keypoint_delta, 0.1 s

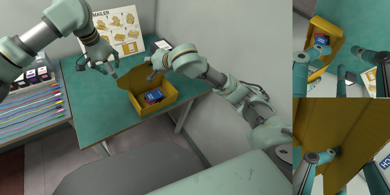R 22 398 514, -40 59 71, -28 -81 52, 2, tips 0 -11 147, 5 4 146, -8 5 145. L -139 381 436, 22 97 14, -98 22 3, 43, tips 0 30 147, 26 -15 147, -26 -14 146. Base. Head -19 52. Camera 1418, 0 79 62, 100 0 0

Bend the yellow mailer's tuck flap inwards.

R513544479476418540484420525t500516491i484489488m514492491 L500500501496501499505500499t500500500i500500500m500500500 B500500500
